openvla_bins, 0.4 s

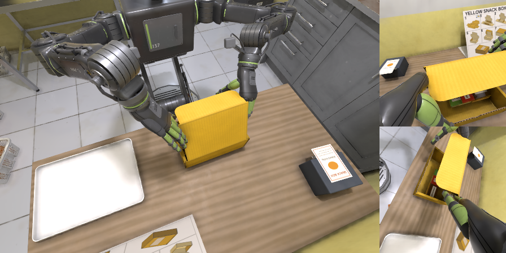R -115 20 478, -42 57 71, 91 22 35, 28, tips 56 104 75, 26 142 99, 5 152 104, -18 144 97, -40 124 85. L 128 -66 586, -47 55 70, -43 -83 36, 96, tips 15 12 123, 21 -105 124, 4 -106 125, -13 -107 122, -28 -105 102. Base. Camera 1447, 1 -46 -89

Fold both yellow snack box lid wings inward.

130 127 128 127 126 129 73 128 128 128 129 130 124 128 128 127 128 128 128 128 128 128 129 128 130 127 125 130 255 128 128 128 128 128 128 128 128 128 128 128 128 128 128 128 128 128 128
